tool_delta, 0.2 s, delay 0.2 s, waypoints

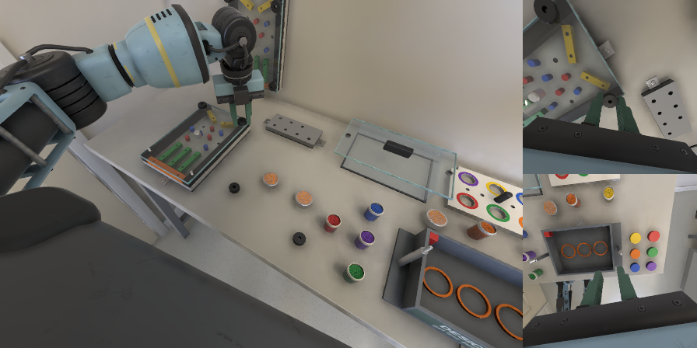R 428 246 -11, 0 100 0, 91 0 -40, 26. L -53 375 461, 0 100 0, 97 0 24, 24. Base. Camera 429, 0 80 60, 100 0 0

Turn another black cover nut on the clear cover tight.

R501500500500499500500 L502501500500501610492 B501500500
